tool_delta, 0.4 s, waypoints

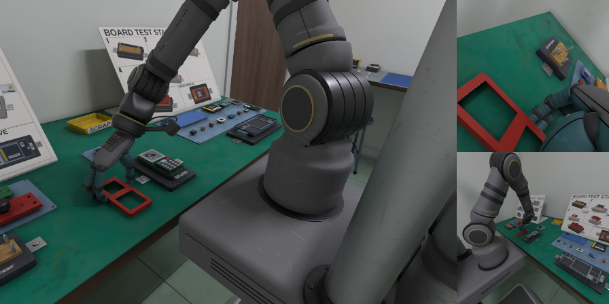R -195 329 404, 0 100 0, -59 0 -81, 45, tips 12 10 105, 18 67 105, 4 67 105. Base. Camera 341, 4 49 87, 100 -9 0

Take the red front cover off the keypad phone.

R500500501500500500502t500499500i500502500m500502500 B500500500
